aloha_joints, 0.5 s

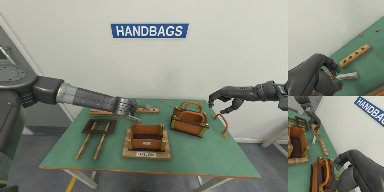R joints 137 84 -121 114 113 -56 -18, 418 -312 1102, 13 12 -98, 70 69 18, 31, tips 15 23 125, 24 70 126, 6 69 125, -10 40 66, -21 39 59. L joints 111 29 -121 114 46 -64 103, 507 87 961, 15 -1 -99, -99 0 -15, 22, tips 15 -28 124, 23 -65 126, 6 -65 125, -10 -40 66, -21 -39 60. Torso joints 304. Base. Camera 95 2 1408, 79 4 -61, 4 -100 0
[1.932, 0.513, -2.116, 1.996, 0.797, -1.115, 1.800, 0.23, 0.015, -0.028, 0.124, 0.023, -0.065, 0.126, 0.006, -0.065, 0.125, -0.010, -0.040, 0.066, -0.021, -0.039, 0.060, 2.391, 1.462, -2.106, 1.985, 1.978, -0.974, -0.318, 0.33, 0.015, 0.023, 0.125, 0.024, 0.070, 0.126, 0.006, 0.069, 0.125, -0.010, 0.040, 0.066, -0.021, 0.039, 0.059, 0.304, 0.000, 0.000, 0.000]

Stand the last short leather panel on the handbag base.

[1.883, 0.688, -2.158, 1.752, 0.811, -0.838, 1.495, 0.22, 0.015, -0.028, 0.124, 0.023, -0.065, 0.125, 0.006, -0.065, 0.125, -0.010, -0.040, 0.066, -0.021, -0.040, 0.059, 2.389, 1.464, -2.108, 1.983, 1.978, -0.972, -0.321, 0.33, 0.015, 0.023, 0.125, 0.023, 0.070, 0.126, 0.006, 0.070, 0.125, -0.010, 0.040, 0.066, -0.021, 0.040, 0.059, 0.305, 0.000, 0.000, 0.000]
